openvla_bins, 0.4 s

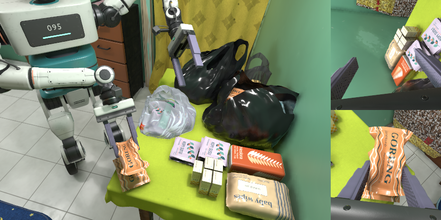R -130 136 684, 27 96 9, -90 28 -33, 59. L 84 -124 699, 20 92 -33, -36 39 85, 116. Camera 674, 2 -74 -67

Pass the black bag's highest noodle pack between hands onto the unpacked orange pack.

127 156 154 128 128 128 116 128 128 128 128 128 128 231
